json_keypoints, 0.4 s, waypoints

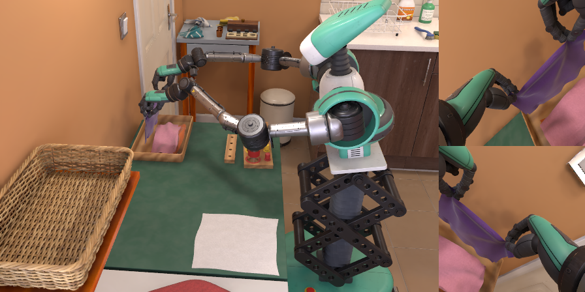R 755 -233 974, 39 0 -92, 90 21 38, 0, tips 16 38 124, 23 51 124, 8 47 125, -10 43 56, -22 42 51. L 756 -53 957, 38 0 -92, -90 22 -38, 0, tips 14 -44 123, 25 -51 125, 6 -56 123, -10 -43 56, -22 -41 51. Base. Camera 340 1515 1782, 8 -85 -52, -100 -9 1
{"right": {"points": [708.2, -232.7, 1084.5, 745.7, -235.2, 970.1, 763.7, -230.9, 977.6], "thumb": [16.4, 37.9, 123.7], "index": [22.8, 50.7, 123.7], "middle": [7.7, 47.2, 125.2], "ring": [-9.8, 43.1, 56.1], "little": [-22.1, 41.9, 51.2]}, "left": {"points": [709.9, -52.0, 1067.5, 746.9, -50.4, 952.9, 764.9, -54.8, 960.4], "thumb": [13.9, -43.7, 123.3], "index": [25.5, -50.9, 125.5], "middle": [5.7, -56.2, 122.9], "ring": [-10.4, -43.4, 55.8], "little": [-22.2, -41.5, 50.8]}, "base": [0.0, 0.0, 0.000]}

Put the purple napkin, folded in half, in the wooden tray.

{"right": {"points": [738.7, -233.6, 1047.3, 788.2, -235.4, 937.6, 805.3, -231.1, 947.0], "thumb": [16.4, 53.6, 117.7], "index": [22.0, 47.0, 122.6], "middle": [5.6, 38.6, 120.3], "ring": [-9.9, 42.5, 56.7], "little": [-21.8, 41.8, 51.4]}, "left": {"points": [737.6, -52.8, 1024.9, 786.9, -51.3, 915.1, 804.0, -55.5, 924.6], "thumb": [16.9, -57.8, 117.8], "index": [21.7, -41.3, 121.4], "middle": [5.3, -53.3, 121.6], "ring": [-10.5, -43.7, 55.4], "little": [-21.9, -41.5, 50.9]}, "base": [0.0, -0.1, 0.000]}
